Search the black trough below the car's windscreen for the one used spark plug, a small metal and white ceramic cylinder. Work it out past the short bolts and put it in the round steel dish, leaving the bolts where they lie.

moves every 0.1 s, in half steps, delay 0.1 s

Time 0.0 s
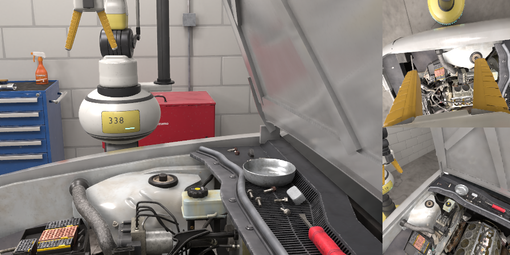C515 R423531599500600500599500516111e427439706

hold
R506502498500498500500
R516504496500494498500
R530510490502486496500
R544516487502480494489
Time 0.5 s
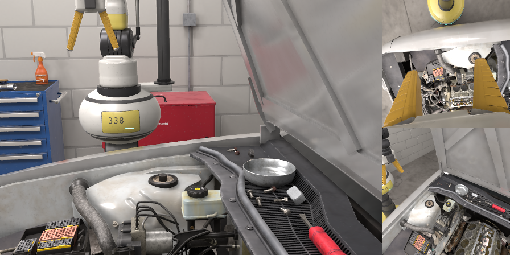C515 R426531598501600500598499521111e427439704

R560522481502472494500
R574526479502468492488
R584530475502464490500
R584530473502464488488
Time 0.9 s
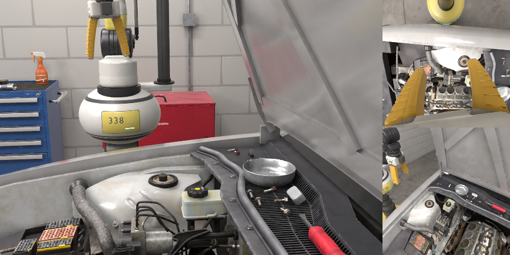C515 R440537594506600503591494541088e428439696

R586534473500462488500
R586536475500464488488
R588536475500464486500
R592538473500464486487
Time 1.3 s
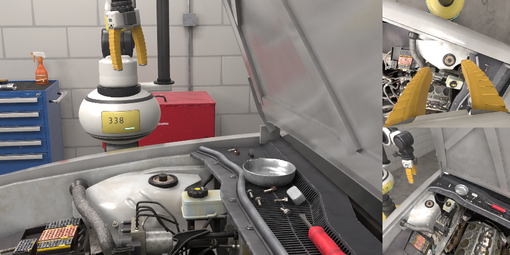C515 R458544588512599506576487564065e430440684

R592542473498462486500
R592542473496464486487
R592544473496464486500
R594546473496464486490
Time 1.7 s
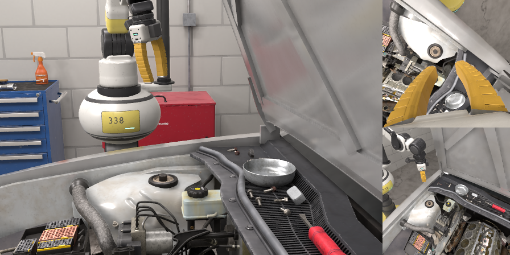C515 R478553583519598509555482581041e436444671

R594548473496464486500
R594548475496466486500
R596552474494466486500
R596554474494466486500
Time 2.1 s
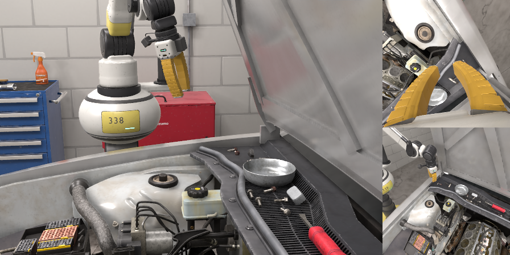C515 R497564577525596512531481593032e445451658

R592552475494468486500
R590554477494470486500
R590556479492472486500
R592558479492470486500
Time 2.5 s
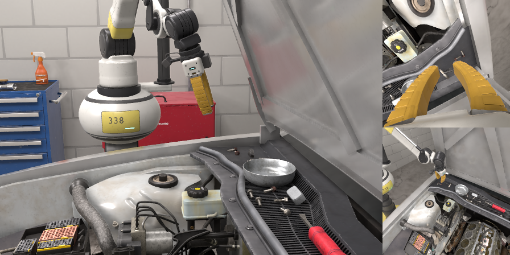C515 R517575572531594514508483598032e455461647

R592558481492472488500
R590562481494474488500
R588564485494478488500
R582564489494480490500
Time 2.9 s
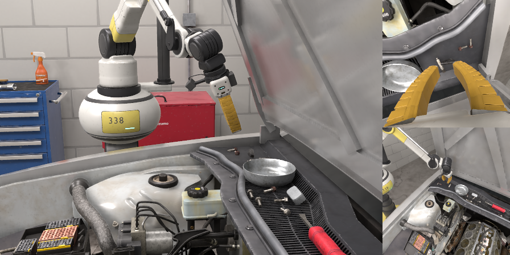C515 R535588568535592516487487598032e465475638

R572560495494484492500
R560554497496490494500
R542542501496494496500
R528532502
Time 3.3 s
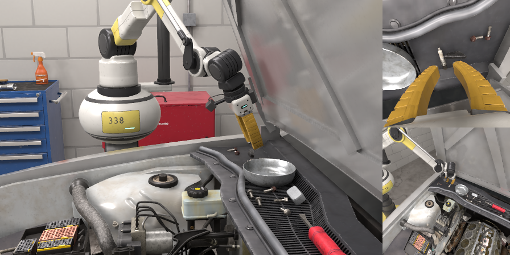C515 R548599568537591517478491597032e472486633

R516518502
R506506500500500498500
hold
R500500500
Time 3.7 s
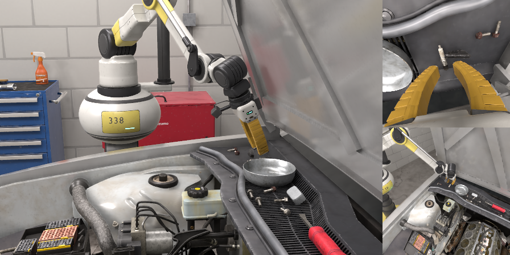C515 R550602568538591517477492597032e474488633

hold
R506506500
R514514500498502502500
R520528500498504504500
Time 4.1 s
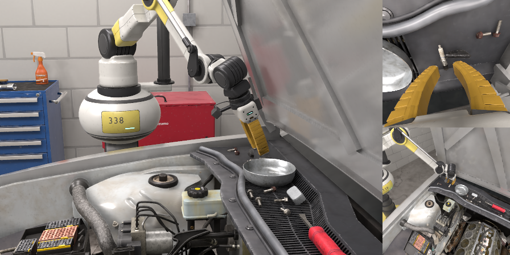C515 R552603568538591516478492597032e475489633

R520538502
R514538504
R510534504498500500500
R506522504
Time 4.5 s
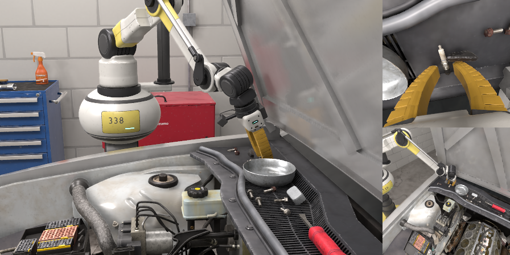C515 R555610568537592515479493598031e477494632

R504512502500500500480
R504512502
hold
hold
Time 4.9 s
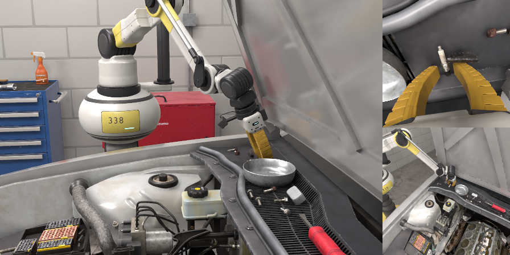C515 R555610568537592513480494598031e478494632

hold
hold
hold
hold
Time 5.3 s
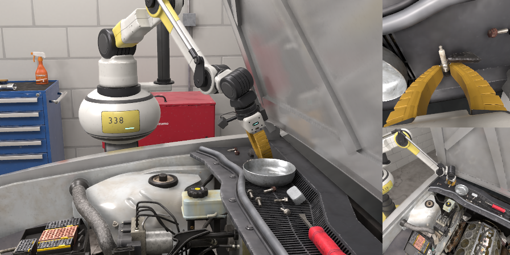C515 R555611568537592513479494598015e478494632

R502508504502500500495
R500498498
R498486490
R492476484
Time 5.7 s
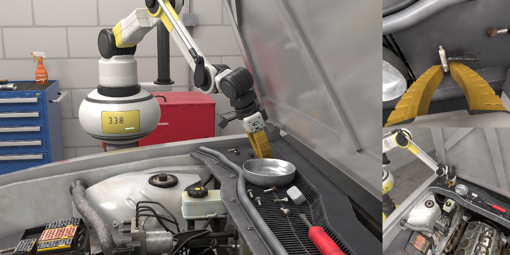C515 R555610567537592514479493598015e477494632

R486468482
R482462482
R482452474498504498500
R487446454496508498500
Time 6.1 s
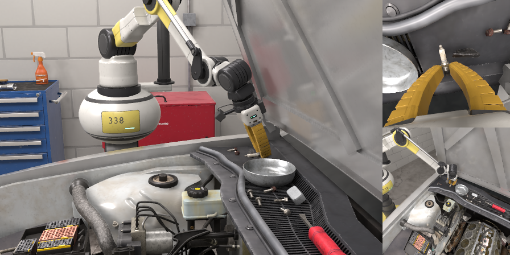C515 R552602563538592514480494598013e474490632

R495446434494510496496
R507468412494510496508
R514492398492510494500
R515514406494508494500
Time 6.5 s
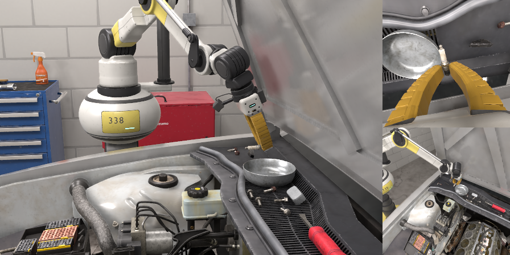C515 R552595546540591508486497599013e472496628

R513524422494508496500
R509526444
R507522464
R504512484
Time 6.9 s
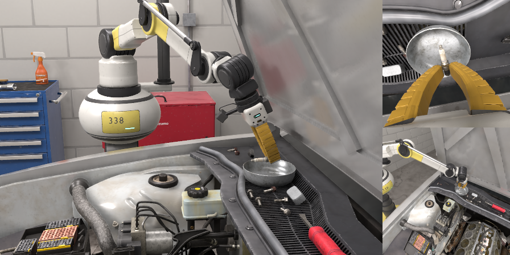C515 R554599534542591505490499599014e473510622

hold
hold
R504512500498500500500
R506526498
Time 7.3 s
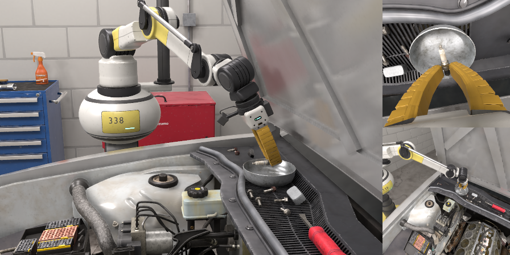C515 R554600533542591504490500599014e473512622

R506534500
R504536500
R504532500
R502524500
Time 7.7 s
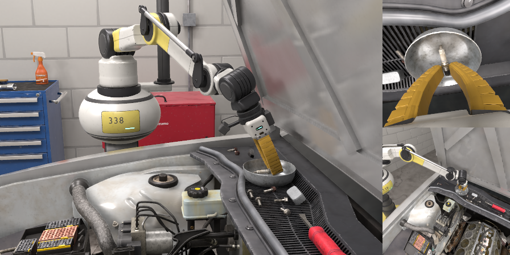C515 R556607533542591504490501599014e474517622

R500514500
hold
hold
hold
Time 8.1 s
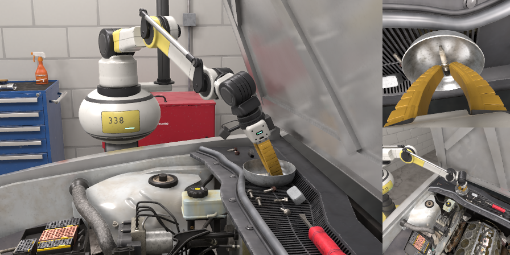C515 R556609533542591504490501599014e474518621

R500502500500500500511
hold
hold
hold
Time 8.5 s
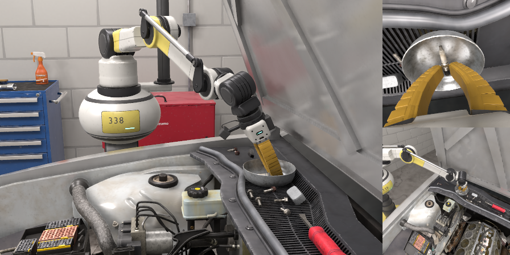C515 R556609533542591504490501599018e474518621

hold
hold
R498494500
R492484500
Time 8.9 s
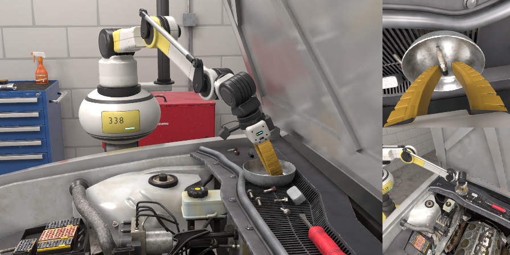C515 R555609533542591504490501599025e474518621

R482468500500500500508
R472452498
R462438499500500500516
R448426503
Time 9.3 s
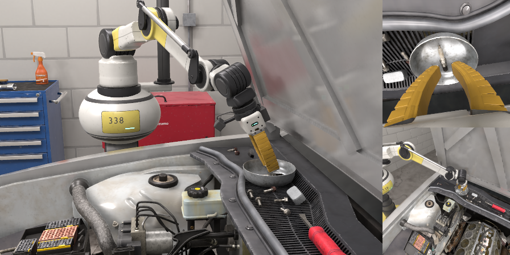C515 R550600533542591503490501599026e471508622

R438420511500500500540
R436420517500500500540
R438428525500500502540
R446440529502500502529
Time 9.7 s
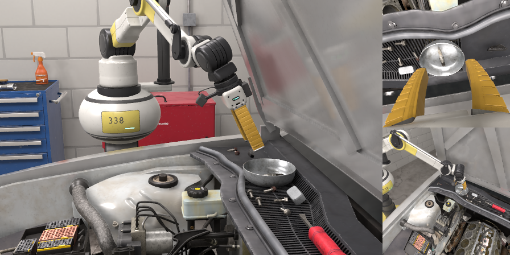C515 R537583537542591503490502600097e464488627

R460458527
R472472522
R484484514500498500500
hold
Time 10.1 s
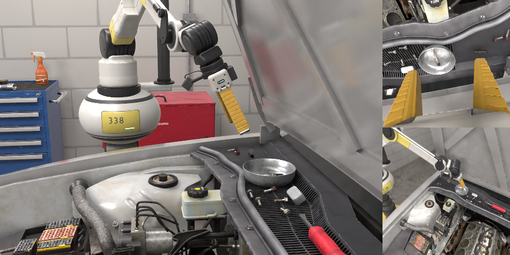C515 R531577541542591503490501599111e460479632

hold
hold
hold
hold
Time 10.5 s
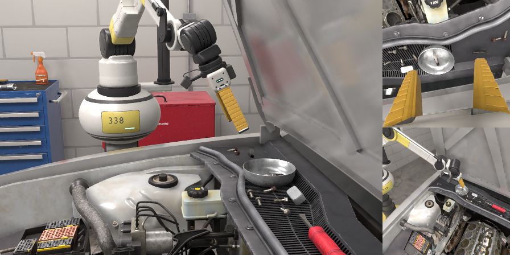C515 R531577541542591503489501599111e460479632

hold
R500500500
hold
hold
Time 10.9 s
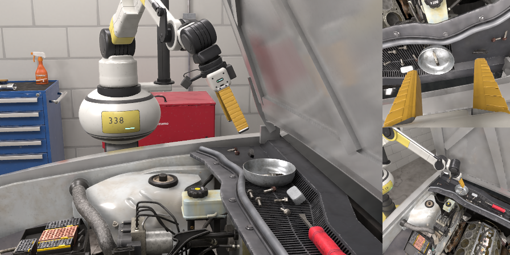C515 R531577541542591504489501599111e460479632

hold
hold
hold
hold
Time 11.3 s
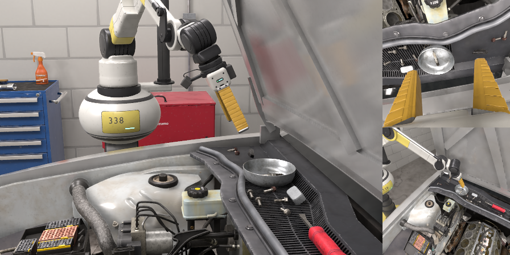C515 R531577541542591504489501599111e460479632

done
